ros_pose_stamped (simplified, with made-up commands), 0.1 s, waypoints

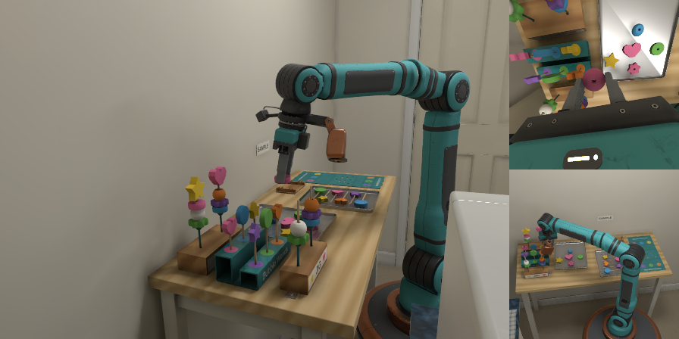R 498 379 194, 18 -3 -98, -11 -99 1, 39. Camera 355 1215 413, 24 -94 -23, -97 -24 -4
pose: {position: {x: 0.4980, y: 0.3788, z: 0.1944}, orientation: {x: 0.994, y: -0.054, z: 0.091, w: 0.009}}
gripper: {position: 0.0386}

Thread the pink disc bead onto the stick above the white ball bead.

pose: {position: {x: 0.4623, y: 0.4425, z: 0.2295}, orientation: {x: 0.995, y: 0.041, z: 0.088, w: -0.003}}
gripper: {position: 0.0362}
